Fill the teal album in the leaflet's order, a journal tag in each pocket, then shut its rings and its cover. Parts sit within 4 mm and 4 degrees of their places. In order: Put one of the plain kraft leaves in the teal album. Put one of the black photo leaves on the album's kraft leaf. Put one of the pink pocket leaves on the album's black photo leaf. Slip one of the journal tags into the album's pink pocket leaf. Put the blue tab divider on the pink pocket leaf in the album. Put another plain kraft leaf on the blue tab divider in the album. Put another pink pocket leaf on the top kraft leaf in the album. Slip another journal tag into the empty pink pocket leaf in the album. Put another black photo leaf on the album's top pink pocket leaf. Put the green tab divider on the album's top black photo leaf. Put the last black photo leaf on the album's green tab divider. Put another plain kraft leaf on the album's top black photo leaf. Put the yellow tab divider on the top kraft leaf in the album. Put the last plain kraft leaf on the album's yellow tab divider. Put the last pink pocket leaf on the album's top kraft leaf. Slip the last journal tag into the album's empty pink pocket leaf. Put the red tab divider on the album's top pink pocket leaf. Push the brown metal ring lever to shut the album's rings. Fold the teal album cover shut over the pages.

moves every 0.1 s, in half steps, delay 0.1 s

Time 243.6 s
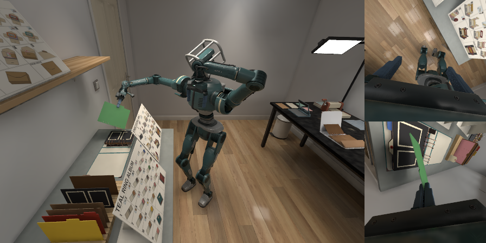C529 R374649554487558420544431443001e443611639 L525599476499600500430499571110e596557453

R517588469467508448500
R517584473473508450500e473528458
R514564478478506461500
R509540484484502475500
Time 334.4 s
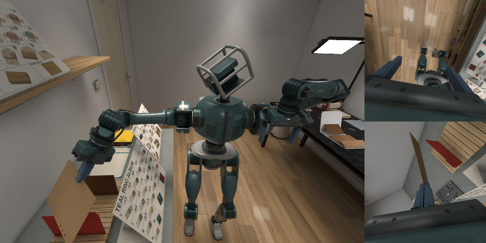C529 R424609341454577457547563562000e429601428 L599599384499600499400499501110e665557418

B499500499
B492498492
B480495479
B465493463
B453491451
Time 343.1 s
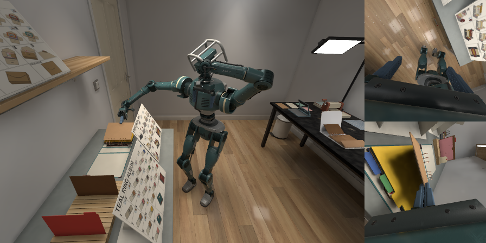C529 R378679544504537407502407463000e436621621 L535599474499600500425499566110e607557457

R500516500
R500510500
R500504500
hold
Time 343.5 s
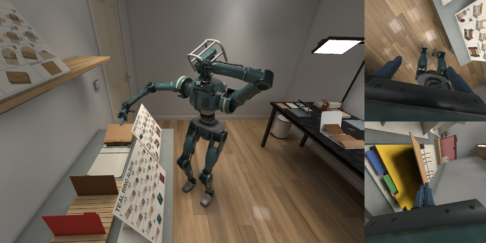C529 R378681544504537407502407463000e436622620 L535599474499600500425499566110e607557457

hold
R500500500500498500512
hold
R499500502500500500500
hold
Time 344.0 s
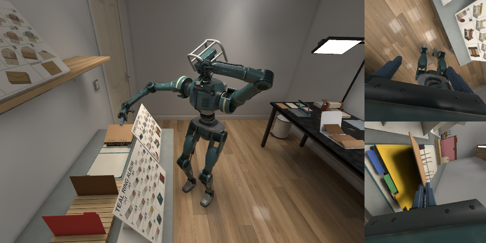C529 R378681544505537407503407463012e435622619 L535599474499600500425499566110e607557457

R500504500502500501500
R499514502504500500500
R500524504509500500500
R501536512512500499500
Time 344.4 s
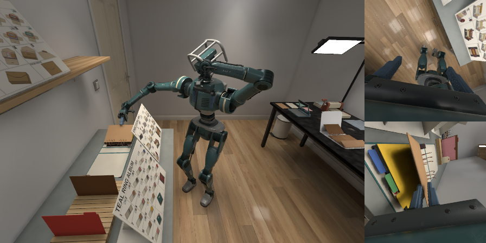C529 R378683545504539408503408461012e435623619 L535599474499600500425499566110e607557457

R500534521512500499500
R499526531509500500500
R498506538506500501500
R497482539
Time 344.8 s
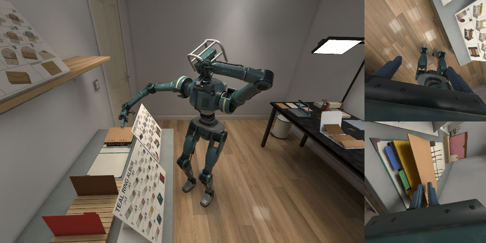C529 R378690550505546411503411454012e436623619 L535599474499600500425499566110e607557457

R499456531
R501434519501498503500
R502426513505494512500
R503430511511486522500
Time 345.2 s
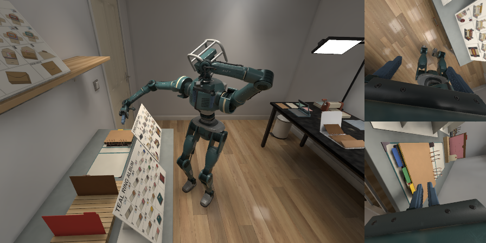C529 R378679556504547412505412453012e439616627 L535599474499600500425499566110e607557457

R505440512516476534500
R508450514519468544500
R509456516521464550500
R508460518523462549500
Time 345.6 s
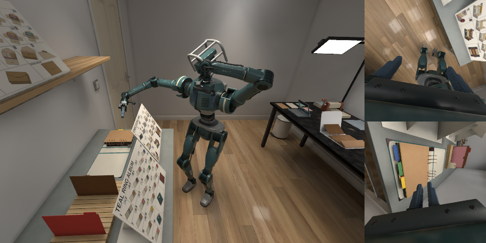C529 R379667559505559419538424447012e442612633 L535599474499600500425500566110e607557457

R508458518523458549500
R509458516523456546500
R508458518525454543500
R508458518525452541500
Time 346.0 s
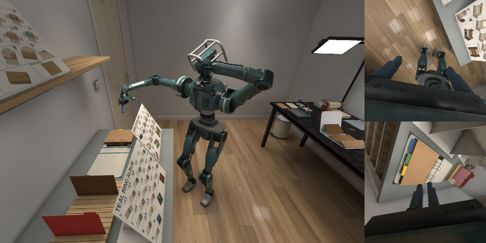C529 R381657562504574432577454455012e444610636 L535599474499600500425500566110e607557457

R508458518525450538500
R508456518524448536500
R508456518523448533500
R509458516522448530500
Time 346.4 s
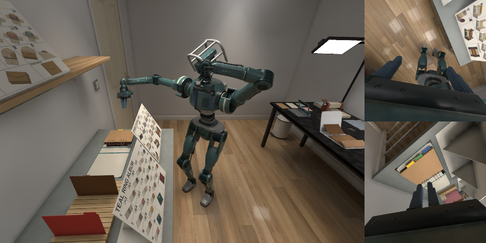C529 R383648567503586449597486482012e444609635 L535599474499600500425500566110e607557457

R508466514519456524500
R503476511514468517500
R502486505509482509500
hold
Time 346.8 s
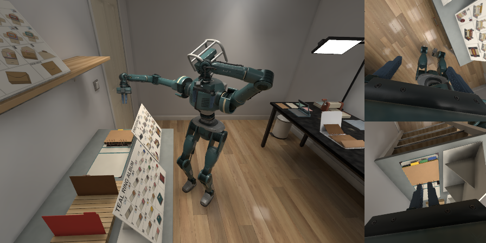C529 R384641569501592461599503511012e443608634 L535599474499600500425499566110e607557457

R500500500502498501500
R500500500
hold
B503502504
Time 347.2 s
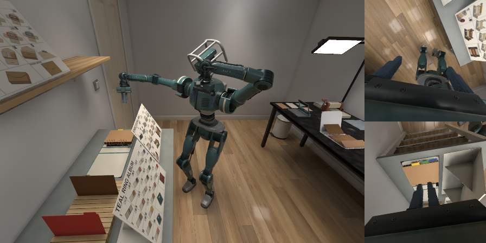C529 R384641569501592462599504512012e443608634 L535599474499600500425499566110e607557457

B511507517
B521515535
B530522551
B535527560
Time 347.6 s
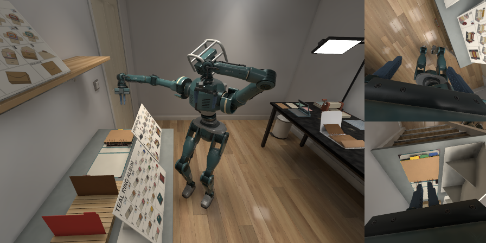C529 R383641550504592461598504519012e435608613 L540598466499600499420500560110e616557453

B538529564
B536528561
B530523551
B522516537
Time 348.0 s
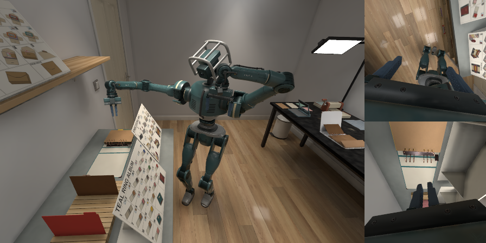C529 R387641498511592463593504537012e427608571 L557599444499600500410499545110e633557446

B511508520
R499500507499500499500 B506503511
B512504518
B525508535
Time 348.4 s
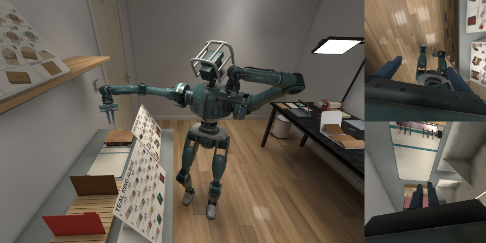C529 R390641482513592464590504543012e425608558 L563598438499600500408499539110e638557444

B537513552
B543515561
B545516564
B542515560
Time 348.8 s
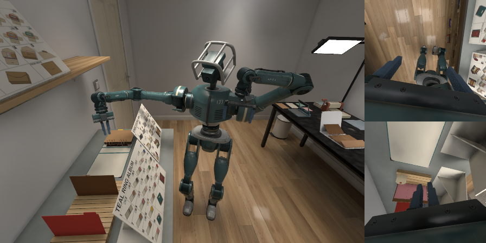C529 R399641439519592467582504557012e421608517 L576599423499600500403499524110e650557441

B535513551
B525509537
B513504519
hold
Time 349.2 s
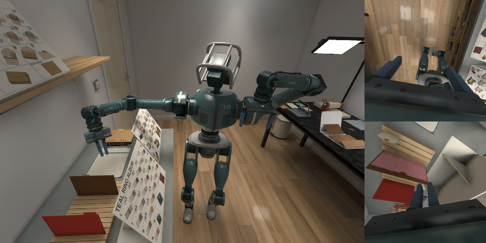C529 R412641403523593470574503567012e422608489 L590599411499600500401499510110e659557440

hold
R498500501
hold
hold
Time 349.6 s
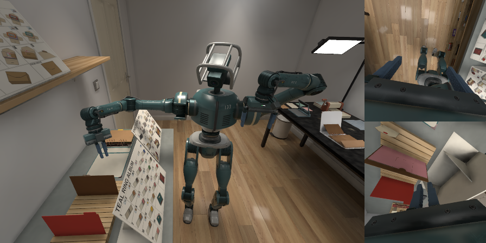C529 R411641404523592469574504567012e422608489 L589598412499600499401499510110e658557440

hold
hold
hold
E499500
E488501
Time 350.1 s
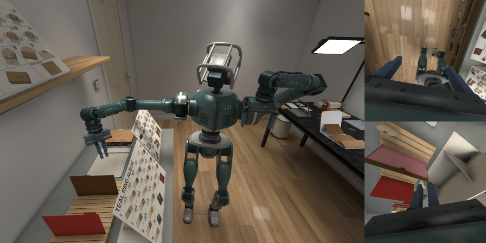C529 R411641403523592469574504567012e422608489 L590599412499600499401499510110e659557440

E463501
E429502
E397502
E375503
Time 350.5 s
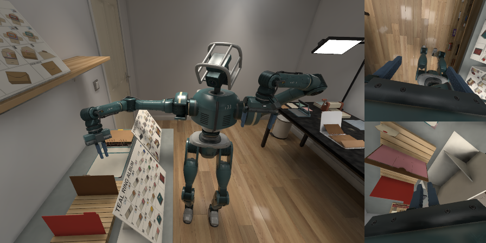C529 R411641403523592469574504567012e422608489 L590599412499600499401499510110e659557440

E369503
E379503
E404502
E440501
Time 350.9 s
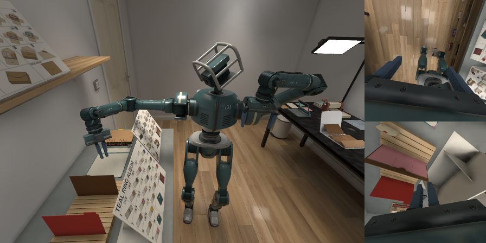C529 R411641403523592469574504567012e422608489 L590599412499600499401499510110e658557440

hold
hold
hold
hold
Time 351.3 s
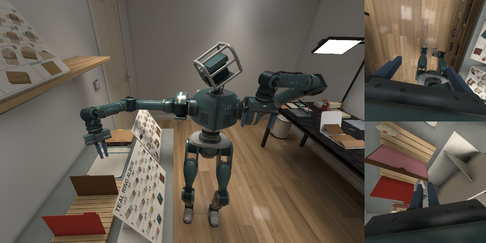C529 R411641403523592469574504567012e422608489 L590599412499600499401499510110e659557440

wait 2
R500486502501490504500
R500470502503478511500
R499462504505462520500
R497466505508450527500
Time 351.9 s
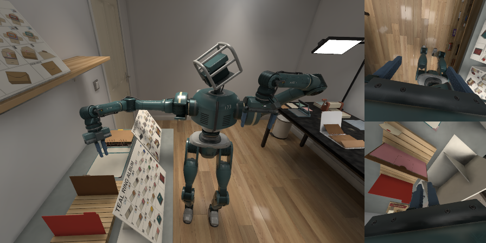C529 R411637404521594473566507575012e422608486 L589599412499600499401499510110e659557440

R494488507511440530500
R496516507514436528500
R496534509515438524500
R496538509516442520500
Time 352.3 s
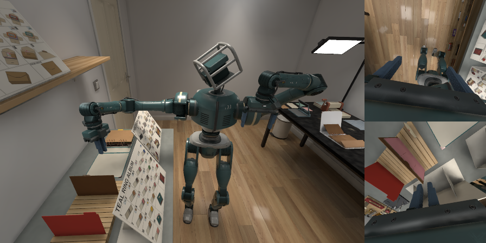C529 R410636405509599488525509596012e422607480 L590599412499600499401499510110e659557440

R497530505513454515500
R498520501508470510500
R498510501505486505500
hold
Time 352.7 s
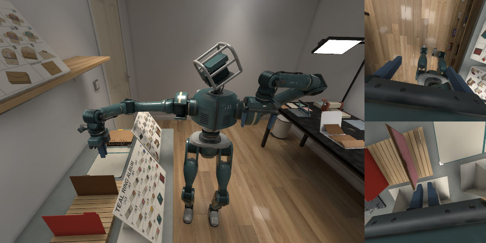C529 R410642406501600498495502600012e423608478 L590599412499600499401499510110e659557440

R500500502500500500500
hold
R499502498
R492508490
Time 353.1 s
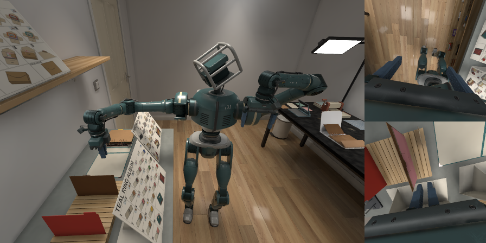C529 R409642406500600498494502600012e423608478 L590599412499600499401499510110e659557440

R484514480
R470526464
R459536449
R458544444
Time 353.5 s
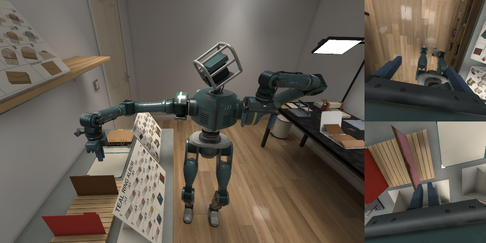C529 R405646400501600498494502600012e424609470 L590599412499600499401499510110e659557440

R461546449
R472544462
R483542475
R493538488
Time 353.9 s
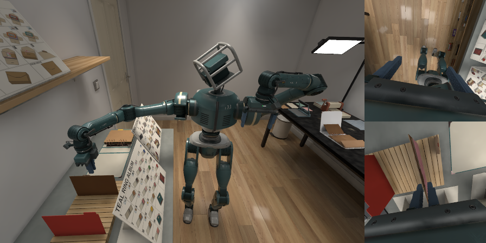C529 R398656391501600498494502600012e427611460 L589599412499600499401499510110e659557440

R497532495
R498522500
R500514500
hold
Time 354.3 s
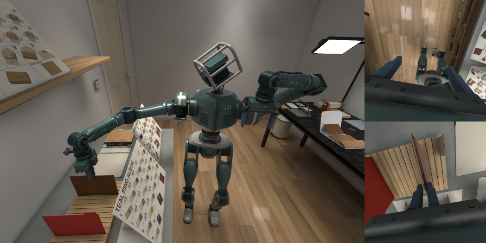C529 R397662390500600498494502600012e428613459 L589599412499600499401499510110e659557440

R500502500
hold
hold
R500500500500500500488
hold
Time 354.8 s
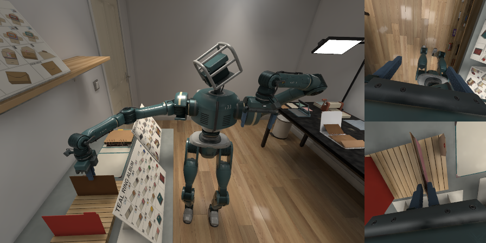C529 R397662390500600498494502600012e428613459 L590599412499600499401499510110e659557440

hold
hold
R500496500
R500488500
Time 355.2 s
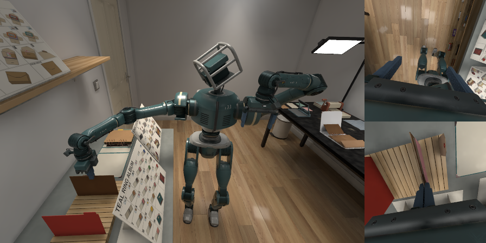C529 R397662390500600498494502600000e428613459 L589599412499600499401499510110e659557440

R500476500498502500500
R500464498499504498500
R502456499495514495500
R503456497490528489500e496480507 Le500500500
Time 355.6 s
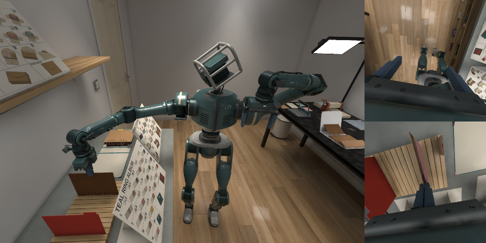C529 R397655390502600497498503600001e428611459 L589599412499600499401499510110e658557440

R503456495487544485500
R503460495485556478500
R505464495486560474500
R505464495486560472500
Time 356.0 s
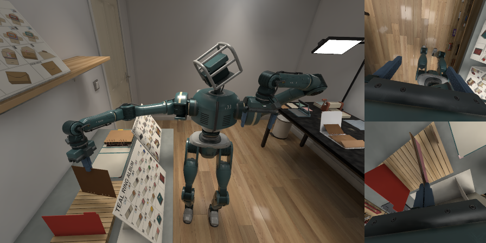C529 R398647389514598483537511592000e426608462 L589599412499600499401499510110e658557440

R505462495489560470500
R503462495490558467500
R503462495492558465500
R504460493495556462500
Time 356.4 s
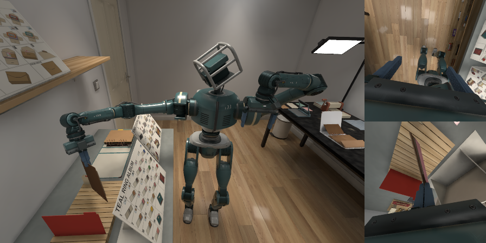C529 R399638388526591467575503567000e425608466 L589599412499600499401499510110e659557440

R506460493495554460500
R503460495498554456500
R503462497500550457500
R503462495500546457500
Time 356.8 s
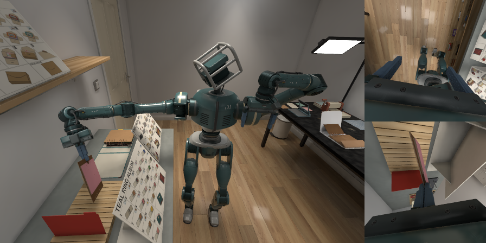C529 R400630386538580453591476533000e425607468 L589599412499600499401499510110e659557440

R503468495501538463500
R502476499501526471500
R500486498500516484500
hold
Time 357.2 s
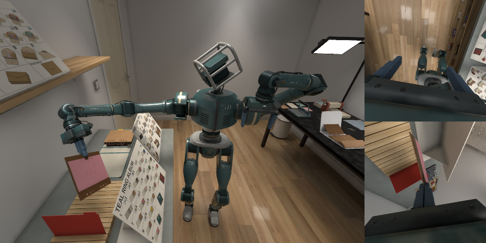C529 R400624386543571444589456513000e424607470 L589599412499600499401499510110e659557440

hold
hold
B497499496
B490496486
B479492470
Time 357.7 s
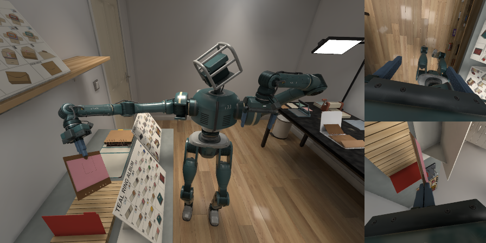C529 R399624387543571444589456512000e423607474 L589599412499600500401499511110e657557440

B469488455
B460485444
R499498504 B453483435
B450483429
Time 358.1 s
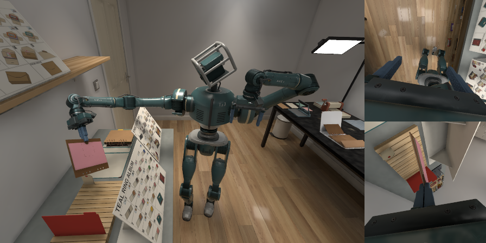C529 R382624426534571439590456499000e418607513 L573599424499600500403499525110e643557442

B450483429
B452484432
B458485440
B465488449
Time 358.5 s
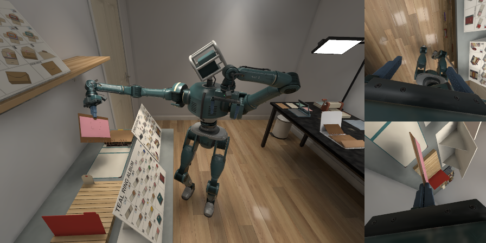C529 R368624487521571432588456481000e421607563 L554598445499600500410500544110e627557447

B474490462
B484494477
B493497489
B492494485
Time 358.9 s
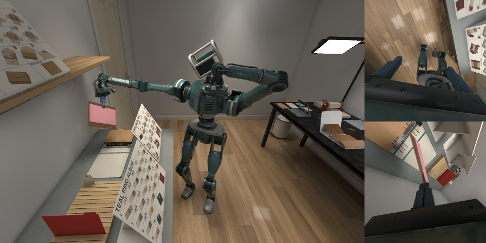C529 R366624517514571431586456472000e425607582 L547598456499600499415500553110e621557450

B484486470
B474479456
B472478453
B477482461
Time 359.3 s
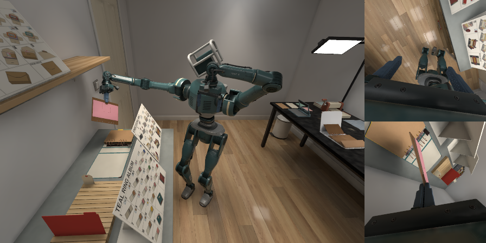C529 R363624545507571430582456464000e429607608 L537599467499600500421500561110e609557455

B488490479
hold
hold
hold
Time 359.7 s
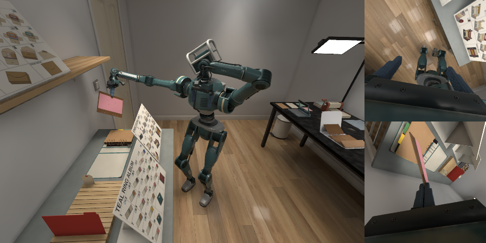C529 R363624561503571429580456460000e431607616 L533599474499600500424500565110e605557457

hold
hold
hold
hold
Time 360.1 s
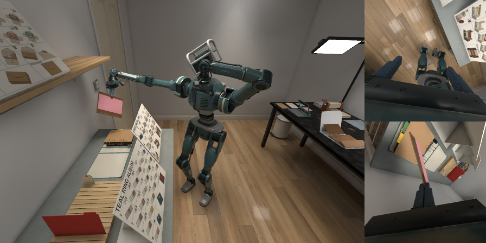C529 R363624560503571430580456460000e431607616 L533599473499600500424499565110e605557457

E504500
E522500
E552499
E587499
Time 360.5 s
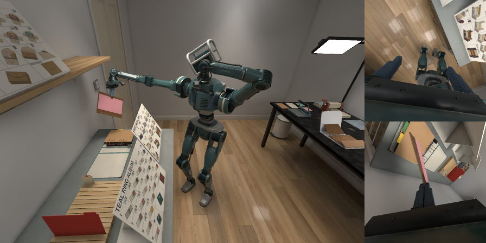C529 R363624561503571430580456460000e431607616 L533599474499600500424499565110e605557457

E615498
E629498
E627498
E610498
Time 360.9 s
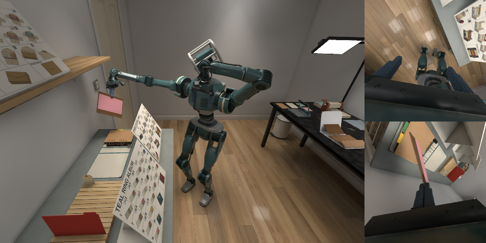C529 R363624561503571430580456460000e431607616 L533599473499600500424499565110e605557457

E579499
hold
hold
hold
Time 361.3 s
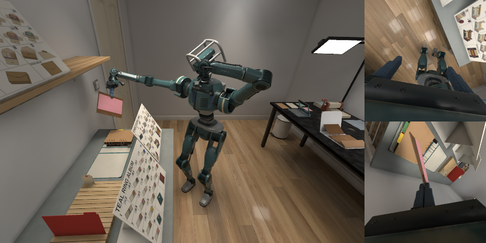C529 R363624561503571430580456460000e431607616 L533599473499600500424499565110e605557457

hold
hold
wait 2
R505514496497504494500
R512532491492512486500
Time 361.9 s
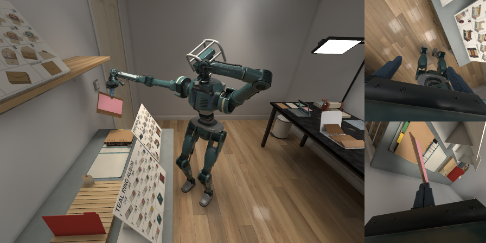C529 R363624560503571429580456460000e431608617 L533599473499600500424499565110e605557457

R520558484488520475500
R526578478484526466500
R529590472480530462500
R530594473477532458500
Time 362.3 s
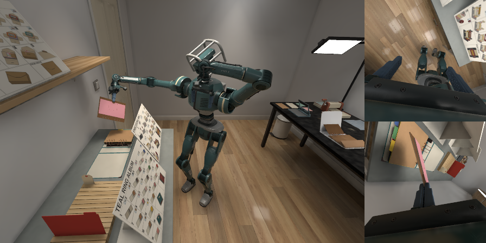C529 R367638556505562422562437454000e436613626 L533599474499600500424499565110e605557457

R532596474477530454500
R532596474477528454500
R530592473481524455500
R528586474482522458500
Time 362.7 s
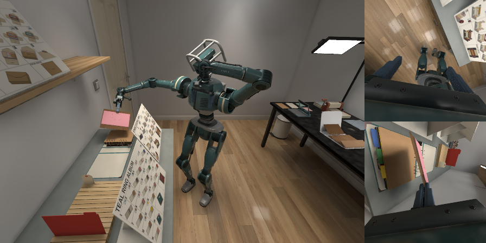C529 R374659550506547412527414456000e438616629 L533599473499600500424499565110e605557457

R519564481486518467500
R513542489491510479500
R507520495496504491500
R504506497499502497500
